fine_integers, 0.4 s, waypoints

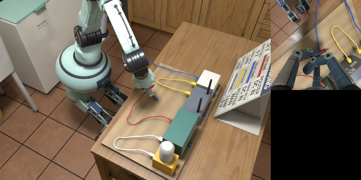R 398 -143 937, 0 33 -94, 93 36 12, 8, tips 0 0 137, -17 -10 95, -11 11 138. Base. Camera 767 -814 1825, -35 55 -76, 86 51 -3
39847,-14330,93740,-16335,-24239,-4055,773,0,6,13727,-1745,-1011,9519,-1091,1081,13795,0,0,0

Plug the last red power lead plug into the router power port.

43447,-14522,95740,-22283,-20596,-3073,757,0,1130,12789,-1737,-1001,9508,-530,49,13337,-36,-34,2
